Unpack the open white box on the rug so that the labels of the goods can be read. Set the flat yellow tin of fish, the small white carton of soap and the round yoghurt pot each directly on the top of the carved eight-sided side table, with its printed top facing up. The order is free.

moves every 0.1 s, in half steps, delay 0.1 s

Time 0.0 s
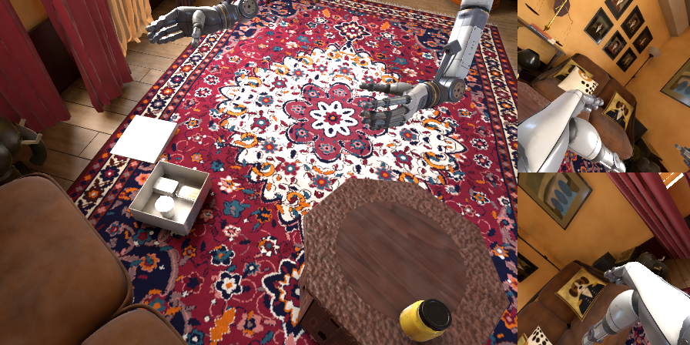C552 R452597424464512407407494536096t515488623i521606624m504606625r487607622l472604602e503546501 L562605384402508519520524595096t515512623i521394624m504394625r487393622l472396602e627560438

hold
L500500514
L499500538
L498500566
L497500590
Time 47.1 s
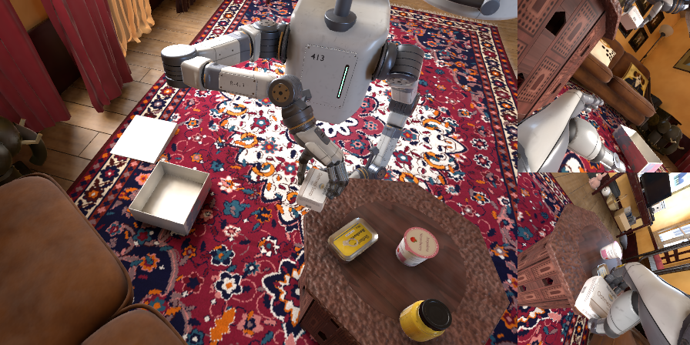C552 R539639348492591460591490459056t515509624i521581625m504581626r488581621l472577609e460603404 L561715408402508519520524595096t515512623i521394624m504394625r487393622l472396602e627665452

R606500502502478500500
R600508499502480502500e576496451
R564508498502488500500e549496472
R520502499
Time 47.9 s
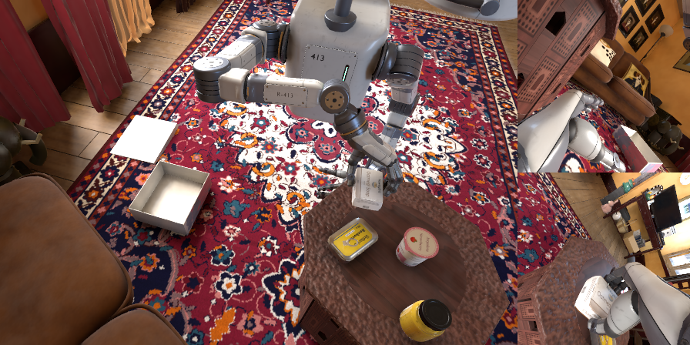C552 R565639348499592461597491476056t515509624i521581625m504581626r488581621l472577609e478602391 L561715408402508519520524595096t515512623i521394624m504394625r487393622l472396602e627665452

R518508497500496500500
R552522492502490502500
R568536492504488502500
R560542492502490502500
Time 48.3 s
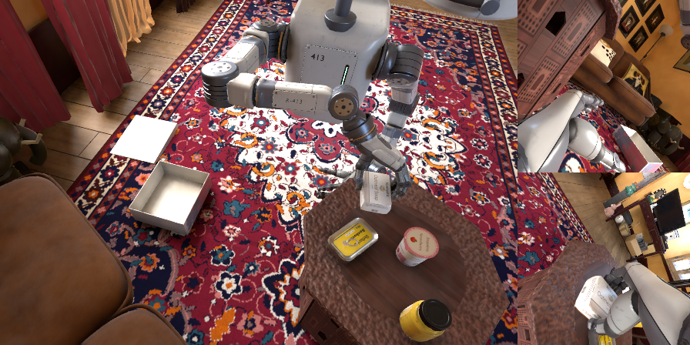C552 R572643347500593463598492480056t515509624i521581625m504581626r488581621l472577609e483603389 L561715408402508519520524595096t515512623i521394624m504394625r487393622l472396602e627665452

R542542493500492500500i501490499m500492498r500498500
R526540495
R514536498
R506526498
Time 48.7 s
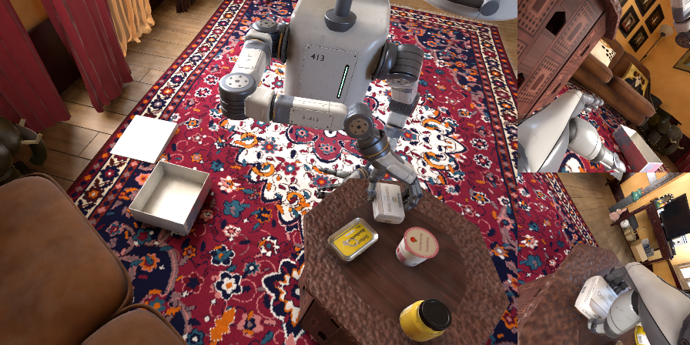C552 R580652346501593463599493485056t515509624i522581625m504581625r488582621l472577609e492608385 L561715408402508519520524595096t515512623i521394624m504394625r487393622l472396602e627665452

R502518500
R500506500
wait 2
Rt500511499i500495499m500496499r500499500
Rt500499500i500499500m500499500r500499500
Rt500498500i500502500m500502500r500502500l500502500
Rt500496500i500504500m500504500r500505500l500505500
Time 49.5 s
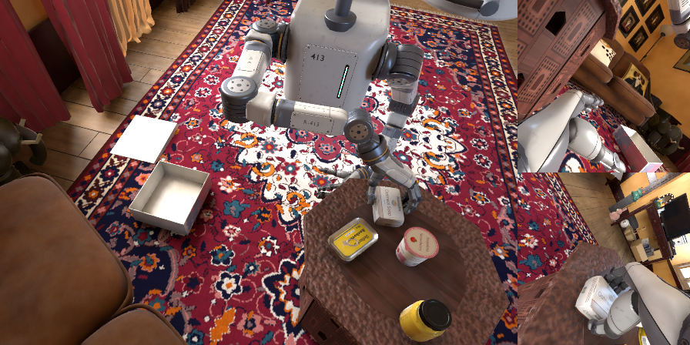C552 R581654346501593463599493485058t515508624i521581625m504581625r488582622l472577609e492610385 L561715408402508519520524595096t515512623i521394624m504394625r487393622l472396602e627665452

Rt500491500i500512500m500512500r500510500l500513499
Rt500485500i500518500m500518500r500516500l500521496
R500500500t500490500i500514500m500514500r500512500
Rm500507500r500507500
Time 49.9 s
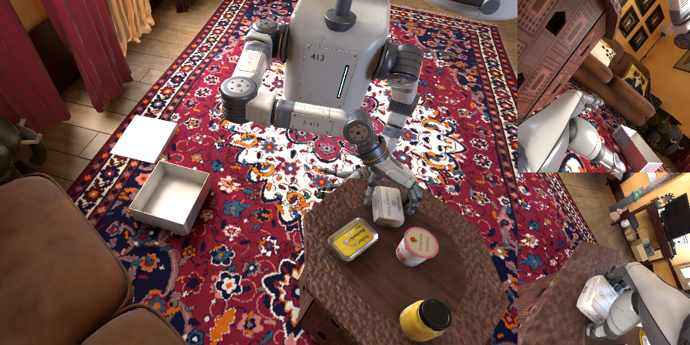C552 R581655346501593463599493485080t514498625i522593626m504593626r488592622l472591608e492611385 L561715408402508519520524595096t515512623i521394624m504394625r487393622l472396602e627665452

Ri499500500m500501500r500502500
hold
R500490500
R500472500
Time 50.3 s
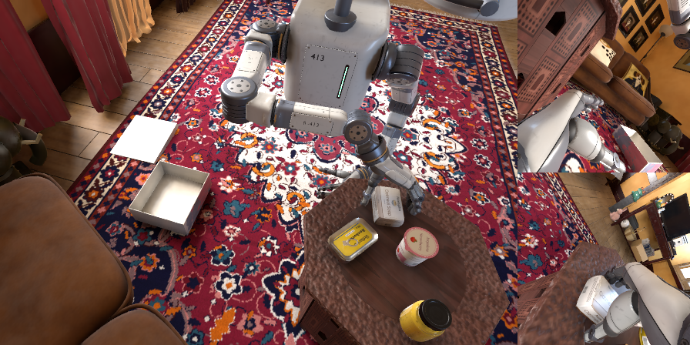C552 R581655346501593463599493485091t514494624i521599625m504600626r488599622l472599605e492611385 L561715408402508519520524595096t515512623i521394624m504394625r487393622l472396602e627665452

R500452500
R498434500e504456502
R496418500
R490410498
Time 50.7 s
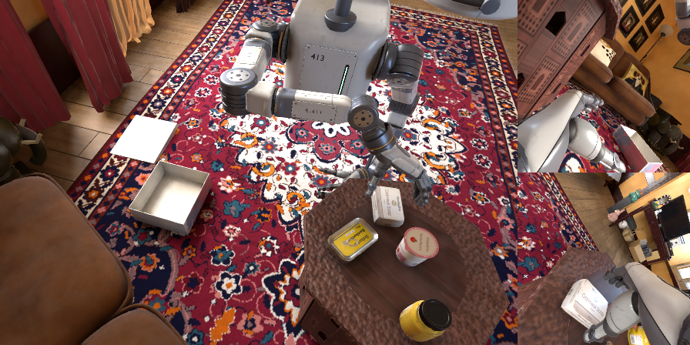C552 R580643346501593463599493485091t514494624i521599625m504600626r488599622l472599605e492605385 L561715408402508519520524595096t515512623i521394624m504394625r487393622l472396602e627665452

R480416497
R470426495
R462444493
R456460494
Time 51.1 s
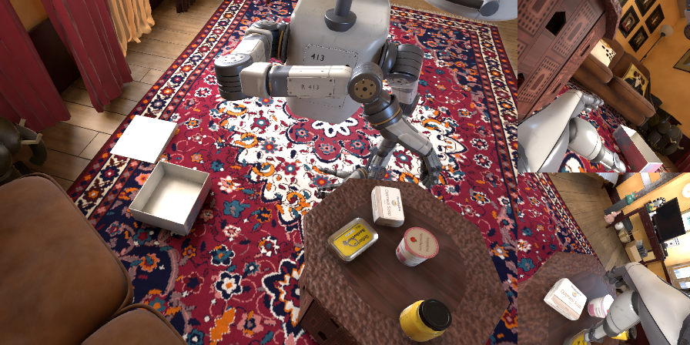C552 R575625345502593463599492485091t514494624i521599625m504600626r488599622l472600605e491597387 L561715408402508519520524595096t515512623i521394624m504394625r487393622l472396602e627665452

R456474494
R460482495
R472492497
R490498498
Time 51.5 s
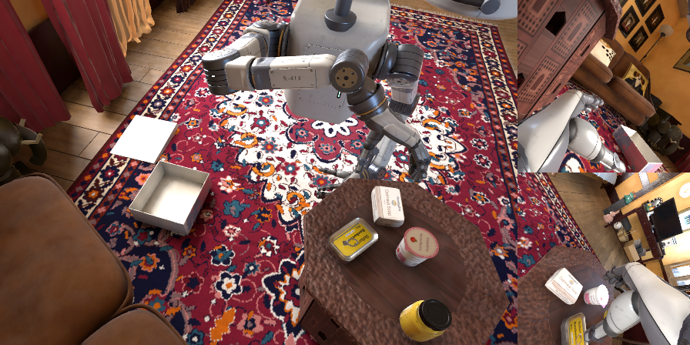C552 R567620344502593463599492485091t514494624i521599625m504600626r488599622l472599605e484596390 L561715408402508519520524595096t515512623i521394624m504394625r487393622l472396602e627665452

R498500498
hold
hold
hold
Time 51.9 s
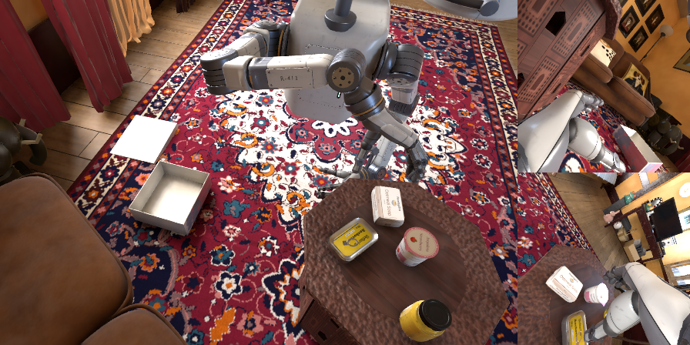C552 R566620344502593463599492485091t514494624i521599625m504600626r488599622l472599605e483596390 L561715408402508519520524595096t515512623i521394624m504394625r487393622l472396602e627665452

hold
hold
hold
hold
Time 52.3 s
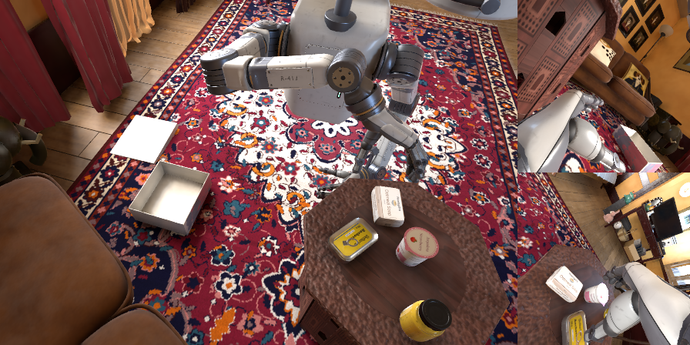C552 R566620344502593463599492485091t514494624i521599625m504600626r488599622l472599605e484596390 L561715408402508519520524595096t515512623i521394624m504394625r487393622l472396602e627665452

done
